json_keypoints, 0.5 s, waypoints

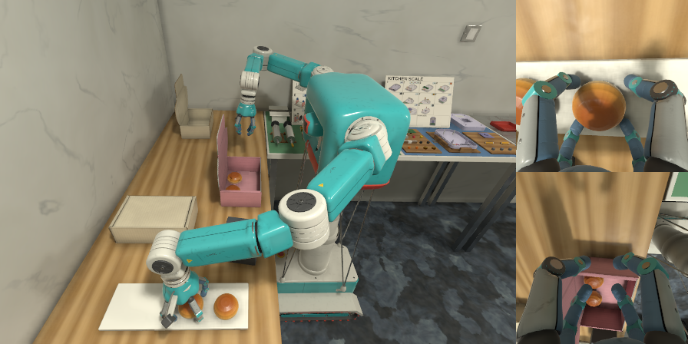R 384 -154 167, 10 6 -99, -72 70 -3, 40, tips 0 -27 124, 27 0 123, 0 26 123, -27 0 123. L 515 535 25, -8 0 -100, 74 67 -6, 71, tips 0 43 123, 42 0 124, 0 -42 123, -43 0 123. Base. Camera 369 881 692, -4 -81 -59, -100 3 3
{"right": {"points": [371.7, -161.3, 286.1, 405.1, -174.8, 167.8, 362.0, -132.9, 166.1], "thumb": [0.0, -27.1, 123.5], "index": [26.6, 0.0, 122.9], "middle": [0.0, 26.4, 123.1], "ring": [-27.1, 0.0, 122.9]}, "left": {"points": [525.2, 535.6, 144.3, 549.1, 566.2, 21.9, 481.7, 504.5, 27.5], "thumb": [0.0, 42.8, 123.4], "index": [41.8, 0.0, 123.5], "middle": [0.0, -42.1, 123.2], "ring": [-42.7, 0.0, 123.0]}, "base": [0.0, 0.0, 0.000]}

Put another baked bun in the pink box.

{"right": {"points": [371.8, -161.1, 286.1, 405.2, -174.5, 167.8, 362.1, -132.7, 166.1], "index": [26.9, 0.0, 123.7], "middle": [0.0, 26.4, 123.8], "ring": [-27.5, 0.0, 123.1]}, "left": {"points": [525.1, 535.4, 143.0, 536.8, 555.4, 21.5, 492.6, 514.9, 25.4], "thumb": [0.0, 27.6, 122.3], "index": [24.3, 0.0, 121.6], "middle": [0.0, -24.8, 121.3], "ring": [-25.4, 0.0, 122.0]}}
